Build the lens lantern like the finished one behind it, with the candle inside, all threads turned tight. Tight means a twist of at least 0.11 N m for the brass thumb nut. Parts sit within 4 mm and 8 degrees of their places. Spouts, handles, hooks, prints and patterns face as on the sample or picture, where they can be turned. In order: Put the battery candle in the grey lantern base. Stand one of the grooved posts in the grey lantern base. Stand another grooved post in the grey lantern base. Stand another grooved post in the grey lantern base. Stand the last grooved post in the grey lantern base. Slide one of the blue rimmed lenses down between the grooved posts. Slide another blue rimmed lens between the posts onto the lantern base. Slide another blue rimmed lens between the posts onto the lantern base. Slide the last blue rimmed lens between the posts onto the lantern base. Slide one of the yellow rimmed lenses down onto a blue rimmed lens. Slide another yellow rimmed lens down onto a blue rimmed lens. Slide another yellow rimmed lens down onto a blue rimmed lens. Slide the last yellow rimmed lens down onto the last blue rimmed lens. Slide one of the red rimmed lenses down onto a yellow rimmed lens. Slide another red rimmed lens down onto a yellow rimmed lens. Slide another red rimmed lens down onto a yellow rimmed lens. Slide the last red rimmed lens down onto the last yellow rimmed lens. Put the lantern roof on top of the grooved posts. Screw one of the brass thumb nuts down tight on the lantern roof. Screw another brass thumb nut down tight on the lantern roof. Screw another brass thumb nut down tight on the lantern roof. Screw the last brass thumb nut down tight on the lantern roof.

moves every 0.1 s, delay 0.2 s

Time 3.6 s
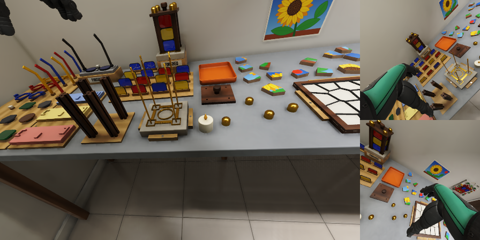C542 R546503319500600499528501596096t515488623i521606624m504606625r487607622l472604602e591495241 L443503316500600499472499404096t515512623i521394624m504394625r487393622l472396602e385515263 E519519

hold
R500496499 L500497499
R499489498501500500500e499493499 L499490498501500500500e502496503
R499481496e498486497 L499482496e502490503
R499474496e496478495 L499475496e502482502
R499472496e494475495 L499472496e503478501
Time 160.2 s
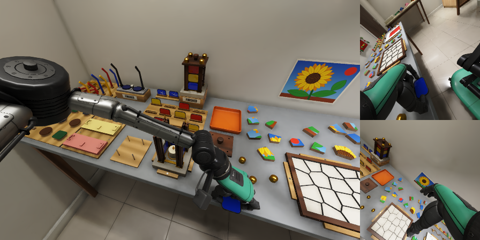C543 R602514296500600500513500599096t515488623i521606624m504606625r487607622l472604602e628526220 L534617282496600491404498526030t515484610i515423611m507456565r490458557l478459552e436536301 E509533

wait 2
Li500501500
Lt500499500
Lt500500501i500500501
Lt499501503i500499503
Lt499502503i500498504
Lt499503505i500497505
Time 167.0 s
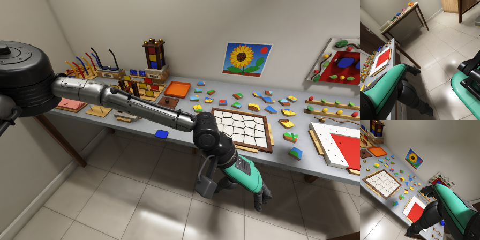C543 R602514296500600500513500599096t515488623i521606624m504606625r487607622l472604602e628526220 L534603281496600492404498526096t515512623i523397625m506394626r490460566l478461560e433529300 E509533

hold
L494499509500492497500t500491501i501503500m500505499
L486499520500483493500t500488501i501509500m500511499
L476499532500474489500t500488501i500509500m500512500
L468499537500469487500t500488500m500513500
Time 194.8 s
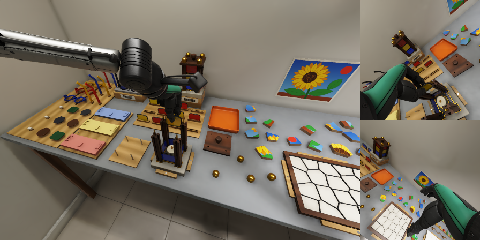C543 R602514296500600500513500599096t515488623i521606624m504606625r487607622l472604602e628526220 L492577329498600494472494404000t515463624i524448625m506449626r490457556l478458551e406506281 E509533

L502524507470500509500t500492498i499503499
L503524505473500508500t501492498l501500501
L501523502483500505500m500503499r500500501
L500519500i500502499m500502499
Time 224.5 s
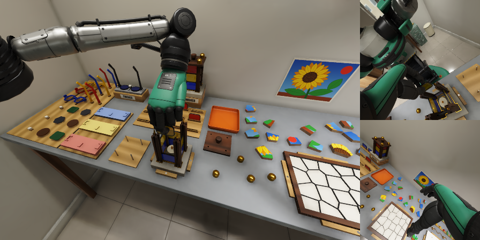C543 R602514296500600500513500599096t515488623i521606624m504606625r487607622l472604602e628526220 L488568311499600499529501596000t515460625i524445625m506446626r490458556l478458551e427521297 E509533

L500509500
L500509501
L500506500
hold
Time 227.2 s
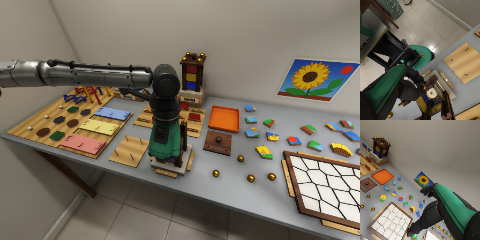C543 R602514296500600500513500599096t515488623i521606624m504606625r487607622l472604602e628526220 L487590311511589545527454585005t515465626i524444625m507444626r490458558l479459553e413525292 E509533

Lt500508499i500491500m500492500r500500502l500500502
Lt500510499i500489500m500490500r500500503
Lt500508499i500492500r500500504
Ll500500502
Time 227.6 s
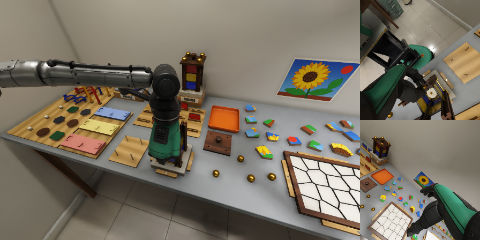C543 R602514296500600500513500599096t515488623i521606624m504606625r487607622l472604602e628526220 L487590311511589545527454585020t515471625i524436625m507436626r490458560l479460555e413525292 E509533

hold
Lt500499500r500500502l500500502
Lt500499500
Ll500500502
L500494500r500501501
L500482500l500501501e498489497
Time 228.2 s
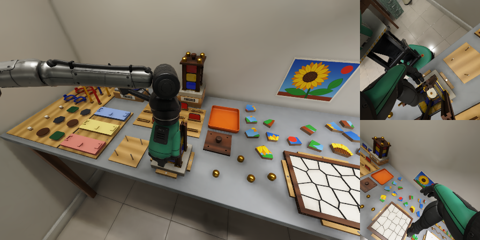C543 R602514296500600500513500599096t515488623i521606624m504606625r487607622l472604602e628526220 L487590311511589545527454585027t515474624i524432625m507432626r490458564l478460558e413525292 E509533

L500469500m500500499r500501501
L500459500r500501501
L500457501l501501501
L500459501500499500500
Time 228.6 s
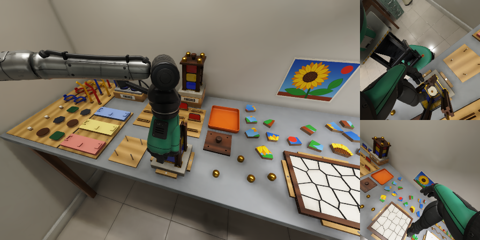C543 R602514296500600500513500599096t515488623i521606624m504606625r487607622l472604602e628526220 L487582311512589545527454585027t515474624i524432625m507432625r490459565l478460559e412520290 E509533

L501470501499494500500e504486497
L503484502498485501500
L505495506496473501500
L507500513494462500500e509499504
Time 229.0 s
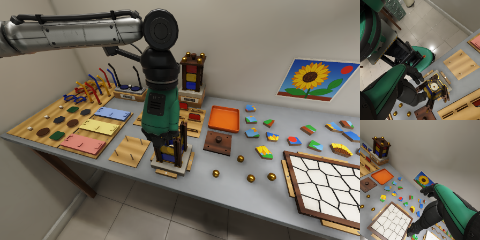C543 R602514296500600500513500599096t515488623i521606624m504606625r487607622l472604602e628526220 L487567311509589545522454586027t515474624i524432625m507432625r490460566l479461560e413514289 E509533

L507502521493454499500e509499504
L506502528493452498500e507502504
L503502534494451496500e503504503
L499503541495451495500e499507502
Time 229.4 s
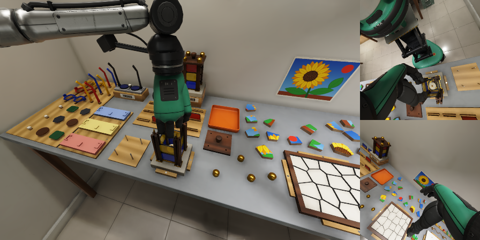C543 R602514296500600500513500599096t515488623i521606624m504606625r487607622l472604602e628526220 L489567318484593533466463586027t515474624i524432625m507432625r490460566l479461560e417515291 E509533

L494502547496451494500e497506501
L489503552496452493500e495507500
L483503555498452493500e492505498
L479505555499451493500e490506497
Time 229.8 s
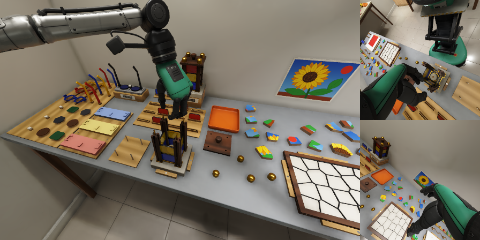C543 R602514296500600500513500599096t515488623i521606624m504606625r487607622l472604602e628526220 L488568333475596514420472553027t515474624i524432625m507432625r490460566l479461560e416517292 E509533

L477508552501451492500e487507496
L476513547502451492500e485506495
L477517540503452493500e482503491
L480522532505452493500e481501490
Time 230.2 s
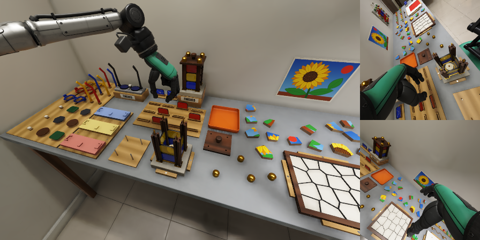C543 R602514296500600500513500599096t515488623i521606624m504606625r487607622l472604602e628526220 L480570353482598496402482490027t515474624i524432625m507432625r490460566l479461560e412519290 E509533

L485528520506453494500e482497488
L491531508506456495500e486493489
L495533499506460495500e491490491
L495535493506463496500e494499496
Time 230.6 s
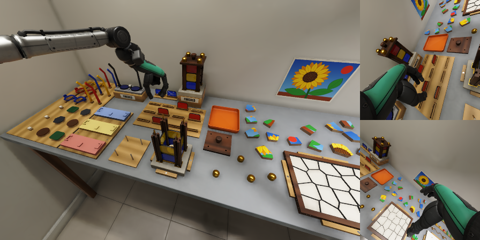C543 R602514296500600500513500599096t515488623i521606624m504606625r487607622l472604602e628526220 L473582365495600493434492425027t515474624i524432625m507432625r490460566l479461560e406519286 E509533

L496534491505467497500e492510499
L497533493503479498500e495521502
L499526497502491499500e496522503
L499514500
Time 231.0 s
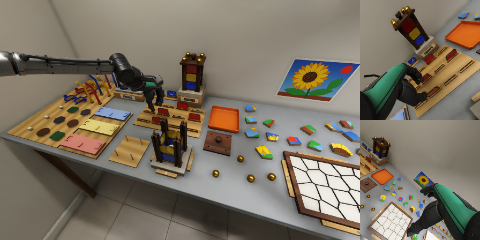C543 R602514296500600500513500599096t515488623i521606624m504606625r487607622l472604602e628526220 L471595363500600499471499404027t515474624i524432625m507432625r490460566l479461560e403522285 E509533

L500506499
hold
hold
hold
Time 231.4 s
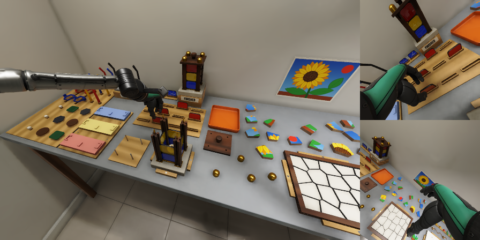C543 R602513296500600500513500599096t515488623i521606624m504606625r487607622l472604602e628526220 L471599363500600500475500403027t515474624i524432625m507432625r490460566l479461560e403525285 E509533

hold
L500501500t500499500
L500507500t500495500i500504500m500504500
L501513500
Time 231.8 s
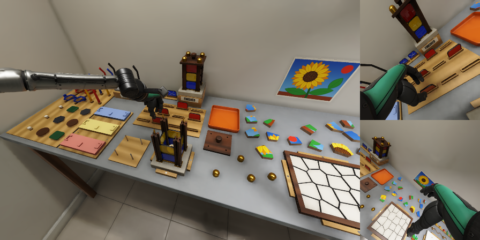C543 R602513296500600500513500599096t515488623i521606624m504606625r487607622l472604602e628526220 L471600363500600500475500403027t515474624i524432625m507432625r490460566l479461560e403525286 E509533

L500516500t500495500i500504500m500504500
L500514500500499500500t500496500i500504500m500504500
L500509500t500496500i500504500m500504500
Lt500496500i500505500m500504500
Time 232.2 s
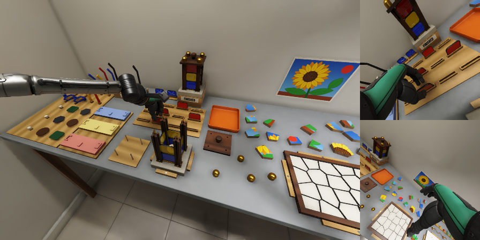C543 R602513296500600500513500599096t515488623i521606624m504606625r487607622l472604602e628526220 L471606363500600500475500403014t515467624i524438625m507438625r490460566l479461560e404527287 E509533

Lt500496500i500505500m500505500
Lt500496500i500505500m500505500
Lt500495500i500505500m500505500
L500498500t500495500i500505500m500505500
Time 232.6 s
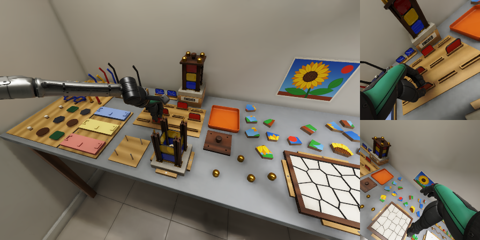C543 R602513296500600500513500599096t515488623i521606624m504606625r487607622l472604602e628526220 L471606363500600500475500403004t515462625i524444625m507444625r490460566l479461560e404528287 E509533

L500490500t499500500i499505500m500505500
L500480499t500496498i499502499m499501499
L503473494t501490496i499503498m499502498r500500498l500499498e498487496
L507471487t502485495i499503498m499503498r500500497l501500497
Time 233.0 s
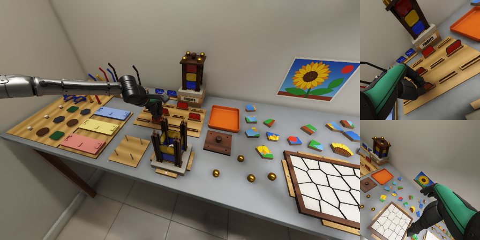C543 R602513296500600500513500599096t515488623i521606624m504606625r487607622l472604602e628526220 L471602363500600500475500403002t515463625i524447626m507447626r490460566l479461560e403526286 E509533

L513466477t501488496m500504498l501500497
L518463468i498505498m500505497r500500497l501500497
L522459464r500500497
L522458462i499506498l500500498e498481492
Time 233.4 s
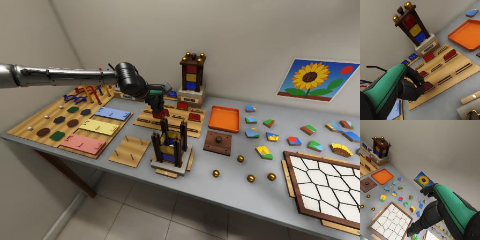C543 R602514296500600500513500599096t515488623i521606624m504606625r487607622l472604602e628526220 L477588353500600500475500403000t515460624i523446625m506445625r491460562l480461556e401521283 E509533

L522457461r500500497l500500498e502478493
L523457461e505477494
L522460463r499499497l500499498e506479495
L519464467e507482496
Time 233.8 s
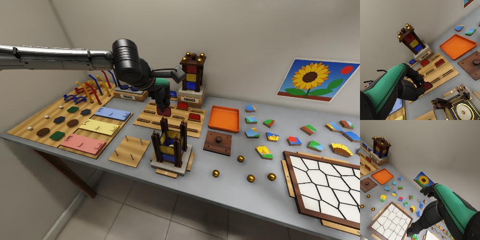C543 R602514296500600500513500599096t515488623i521606624m504606625r487607622l472604602e628526220 L485573339500600501475501403000t515460624i524446625m506445625r491460559l479461554e401513280 E509533

L515475475499501500500e506486497
L510488482r500499499l500499499
L505505491
L502514496
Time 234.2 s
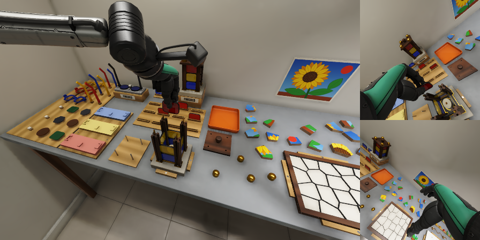C543 R602514296500600500513500599096t515488623i521606624m504606625r487607622l472604602e628526220 L492562329500600500475500403000t515460624i524446625m506445625r490459557l479459552e403507279 E509533

L500513499r500499499l500499499
L500505500
hold
hold
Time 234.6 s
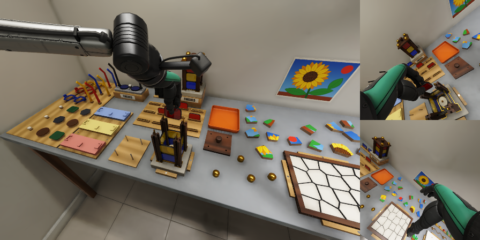C543 R602514296500600500513500599096t515488623i521606624m504606625r487607622l472604602e628526220 L492566328500600500474500403000t515460624i524446625m506445625r490458556l478458551e404508280 E509533

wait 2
L500504500501498500500
L501509500502496500500
L501511500
L500511500
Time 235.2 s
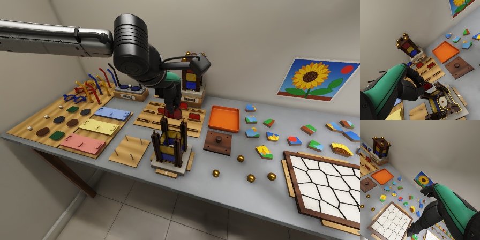C543 R602514296500600500513500599096t515488623i521606624m504606625r487607622l472604602e628526220 L492567328500600501476501403000t515460624i524446625m506445625r490458556l478458551e404509280 E509533

L499511500
L499510499
L500506499
hold
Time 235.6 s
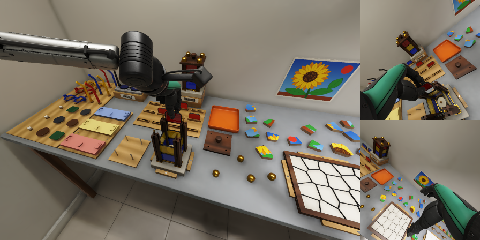C543 R602514296500600500513500599096t515488623i521606624m504606625r487607622l472604602e628526220 L492573328500600502478502402000t515460624i524446625m506445625r490458556l478458551e404510281 E509533

L500500500
hold
hold
L500507500t501491497m499505498r499499500
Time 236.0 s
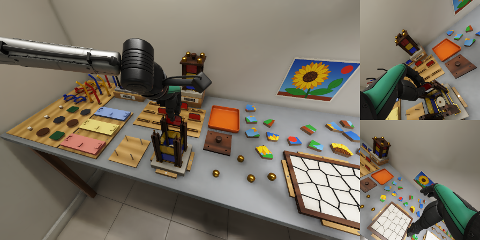C543 R602514296500600500513500599096t515488623i521606624m504606625r487607622l472604602e628526220 L492573328500600502478502402000t515460624i524446625m506445625r490458556l478458551e404510282 E509533

L499514499t501493497i499504498m499504498e501502502
L499517498t501493498m500504499
L499514499t501494498i499503499m500503499
L500510499r500500501l501501501
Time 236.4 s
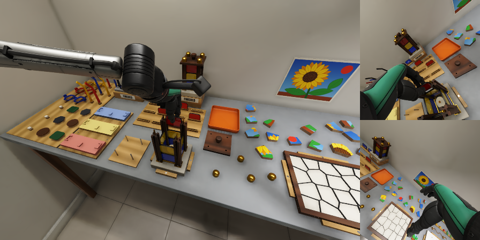C543 R602514296500600500513500599096t515488623i521606624m504606625r487607622l472604602e628526220 L492577328500600502478502402000t515461624i524446625m506445625r490457556l478458551e405511282 E509533

hold
hold
Lt501494499r500500501l500500501
hold
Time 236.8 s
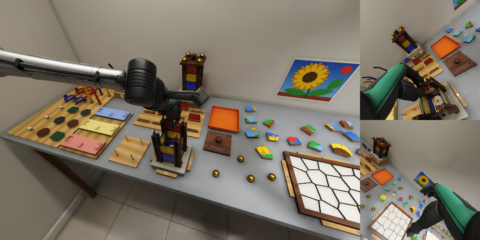C543 R602514296500600500513500599096t515488623i521606624m504606625r487607622l472604602e628526220 L492580328500600502478502402000t515461624i524446625m506445625r490457557l478459552e405513283 E509533

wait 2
Lt500497499i500501499m500501499
Lt500500499i500501500m500501500
Lt500501500i500499500m500499500
Lt500502500i500498500m500498500
Lt500502500i500497500m500497500
